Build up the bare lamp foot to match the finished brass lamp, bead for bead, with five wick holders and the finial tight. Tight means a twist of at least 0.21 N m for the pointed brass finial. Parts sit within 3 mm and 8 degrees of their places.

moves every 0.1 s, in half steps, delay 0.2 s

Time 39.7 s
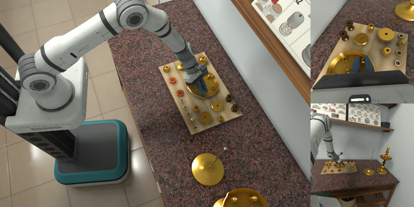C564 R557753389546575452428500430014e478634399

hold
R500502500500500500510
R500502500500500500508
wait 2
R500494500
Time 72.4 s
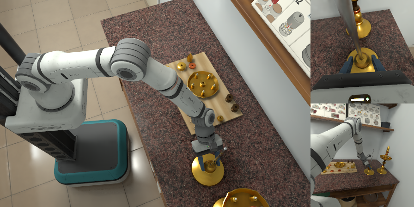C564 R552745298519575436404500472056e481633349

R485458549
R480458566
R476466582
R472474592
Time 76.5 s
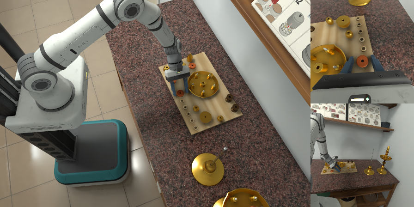C564 R528757390518574436404500472052e475634408

hold
hold
hold
hold
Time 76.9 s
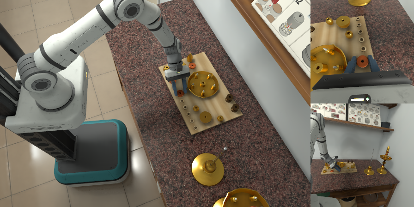C564 R528757390518574436404500472037e475634408

R500492500
R500482500
R501462499
R501446496
R505426483
R509414467
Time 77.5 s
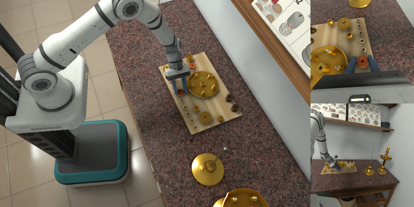C564 R528754390518574436404500472037e474631407

R515404446
R520400428
R524398416
R523398410
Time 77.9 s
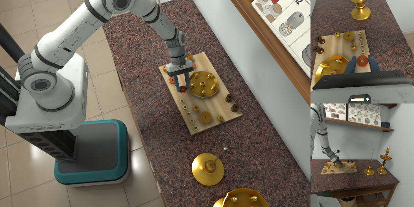C564 R530737384519575436404500472037e469619401

R523398407
R525400406
R527400406
R527402403
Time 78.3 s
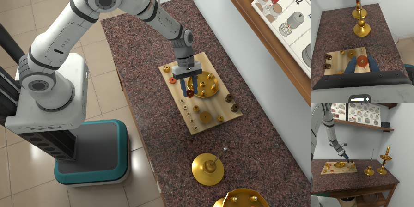C564 R535716365518575436404500472037e462606387

R526404401
R527406400
R527412397
R528416393
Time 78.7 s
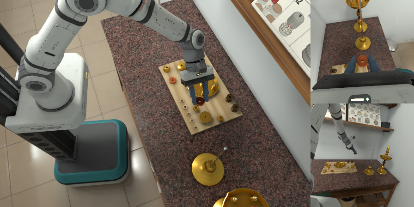C564 R540696345518575436404500472037e455597376

R530424391
R528434393
R527450397
R523466404
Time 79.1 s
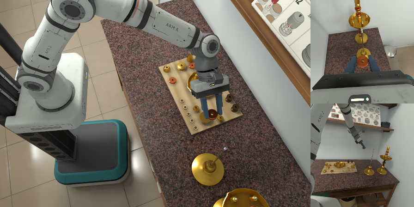C564 R546679324518575436404500473037e452595366

R521484419
R514500434
R510512454
R505516472
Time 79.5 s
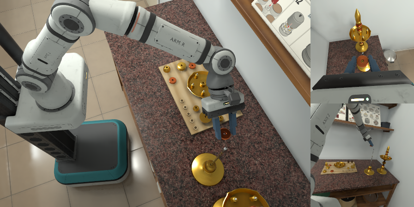C564 R551671304518575436404500473037e454597358

R502514486
R501510496
hold
hold
